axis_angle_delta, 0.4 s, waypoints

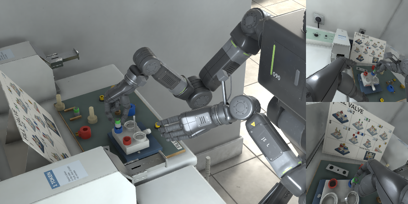R 538 -256 107, 9 18 -98, 90 -43 1, 7, tips 15 31 124, 16 60 125, 6 45 62, -10 43 56, -22 41 51. L 429 -43 215, 7 -82 -57, -100 -8 0, 96, tips 15 12 123, 21 -106 124, 4 -106 125, -13 -107 122, -28 -104 102. Base. Camera 1008 991 1141, -35 -73 -59, -89 46 -3

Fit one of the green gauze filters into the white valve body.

right position: 0.0 0.0 -1.2; rotation: -0.92 -0.37 -0.10 0.4; gripper: 0.0; thumb: 0.1 0.8 -0.2; index: 0.1 -0.8 -0.3; middle: 0.0 0.0 0.0; ring: 0.0 0.0 0.0; little: 0.1 -0.1 0.1
left position: 0.0 0.0 0.0
base: 0.0 0.0 0.0
